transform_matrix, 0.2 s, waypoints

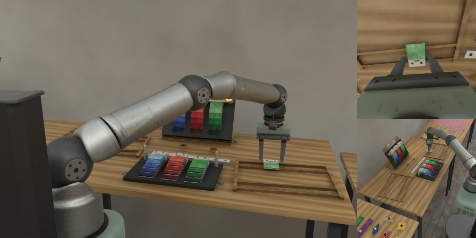R 615 -439 40, 0 0 -100, -7 100 0, 60. Base. Camera -618 -448 533, 92 26 -28, 27 -96 -1
matrix: -0.997 -0.074 0.001 0.615 -0.074 0.997 -0.001 -0.439 -0.001 -0.002 -1.000 0.040; gripper: 0.060
base: 0.000 0.000 0.000

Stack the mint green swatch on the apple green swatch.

matrix: -0.997 -0.074 0.002 0.615 -0.074 0.997 -0.002 -0.439 -0.001 -0.002 -1.000 0.027
